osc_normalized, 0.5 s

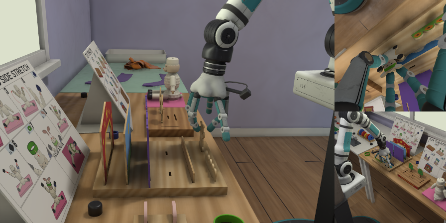R 521 31 92, 13 -2 -99, 98 -15 13, 24, tips 0 -20 147, 112 -36 129, 12 16 147, -12 17 146, -112 -36 129. Base. Camera 812 851 399, -21 -93 -30, -98 22 2

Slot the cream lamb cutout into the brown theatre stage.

[-0.006, -0.002, -0.019, 0.000, 0.000, 0.000, 0.69, 0.000, 0.000, 0.000, 0.000, 0.000, 0.000, 0.000, 0.000, 0.000, 0.000, 0.000, 0.000, 0.000, 0.000, 0.000, 0.000, 0.000, 0.000]
